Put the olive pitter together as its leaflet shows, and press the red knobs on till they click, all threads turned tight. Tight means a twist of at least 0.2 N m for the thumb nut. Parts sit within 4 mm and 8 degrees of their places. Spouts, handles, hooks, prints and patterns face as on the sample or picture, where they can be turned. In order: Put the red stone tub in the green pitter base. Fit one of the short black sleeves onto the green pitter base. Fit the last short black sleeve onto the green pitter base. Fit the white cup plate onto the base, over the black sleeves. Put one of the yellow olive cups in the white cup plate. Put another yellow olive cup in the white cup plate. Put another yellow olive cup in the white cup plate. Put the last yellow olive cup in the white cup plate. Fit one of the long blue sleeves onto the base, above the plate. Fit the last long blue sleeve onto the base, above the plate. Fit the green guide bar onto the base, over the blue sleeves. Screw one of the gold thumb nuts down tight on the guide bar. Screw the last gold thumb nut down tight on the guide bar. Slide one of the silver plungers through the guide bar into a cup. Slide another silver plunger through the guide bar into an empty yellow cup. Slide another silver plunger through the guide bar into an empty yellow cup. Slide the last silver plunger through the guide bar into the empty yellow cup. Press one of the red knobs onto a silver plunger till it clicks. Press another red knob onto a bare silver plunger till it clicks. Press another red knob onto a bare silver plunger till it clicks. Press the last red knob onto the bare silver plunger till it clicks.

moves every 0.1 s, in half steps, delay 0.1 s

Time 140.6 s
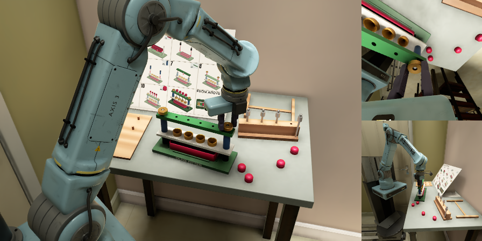C538 R528652434500600500598500522027e475554392

R500502489499608499500
R498502489499606499500
R496502490500594500500
R496502493500574500500
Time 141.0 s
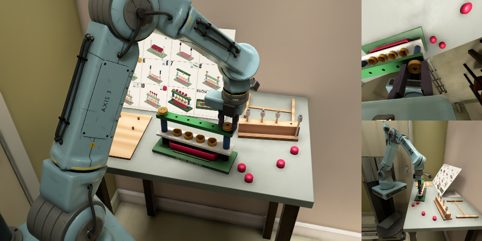C538 R528652431500600500583499444027e471554396

R499502496499542499500
hold
R500502500500502500500
hold
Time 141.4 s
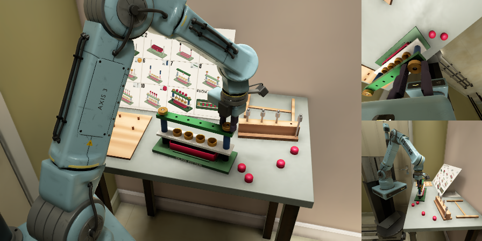C538 R527652430501600500565499424027e468554398

hold
R500502500500500500510
R500502500500500500509
hold
hold
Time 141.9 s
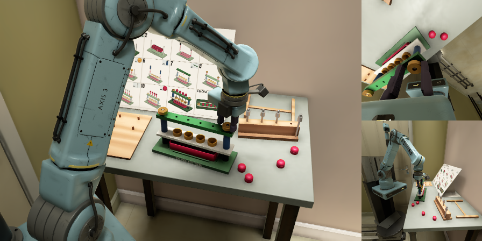C538 R528652430501600500565499424036e468554398

R500500500500496500500
R504500502500472500500
R508498500500442500500
R510498505500416500500
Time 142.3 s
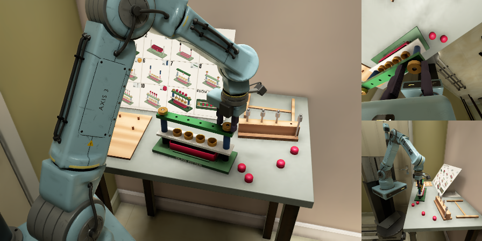C538 R528652430500600500580499440036e470554397

R507498513500398500500e528500480
R505500517500394500500e528500480
R501500516500392500500e523502484
R495500515500390500500e519502485
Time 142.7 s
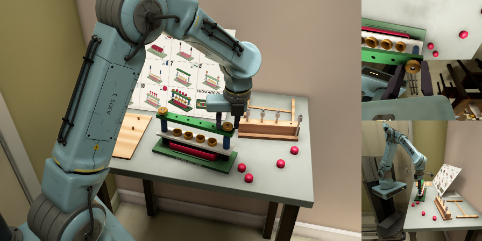C538 R529652433500600500600500506036e474554394

R494500517500390500500e518502484
R491500514500390500500e518500484
R488500511500392500500
R486500508500390500500
